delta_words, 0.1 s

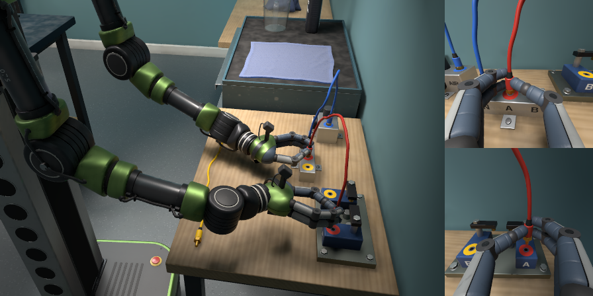R 226 583 561, 98 8 -16, -15 -11 -98, 4, tips 0 6 138, 12 26 147, -12 27 147. L 220 625 797, 100 6 -8, -8 12 -99, 3, tips 0 -5 137, 12 -25 147, -12 -26 147. Base. Camera 688, -1 61 80, 100 1 0

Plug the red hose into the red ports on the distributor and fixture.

R right 1 tipaway 0 close 4t500522483i500466484m500465484 L left 2 down 16 away 2 tipleft 1 close 3t500479484i500532485m500535484 B500500500
